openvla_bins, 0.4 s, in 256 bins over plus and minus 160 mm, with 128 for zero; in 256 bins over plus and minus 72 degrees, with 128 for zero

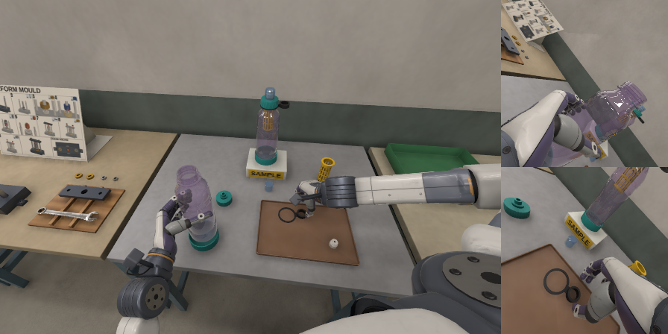R 177 130 702, 0 72 69, -19 -68 71, 48, tips 15 15 124, 24 78 125, 6 78 125, -10 40 66, -22 39 59. L -143 96 556, 71 -49 51, 70 49 -51, 77, tips 15 2 126, 21 -90 127, 4 -90 126, -12 -90 122, -28 -90 109. Base. Head -25 44. Camera 632, 0 -72 -69

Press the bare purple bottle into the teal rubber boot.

128 128 128 128 128 128 128 128 128 128 128 128 128 128 128 128 128 128 128 128 128 128 126 137 134 129 129 127 165 128 128 128 128 128 128 128 128 128 128 128 128 127 127 127 128 128 128 128 128
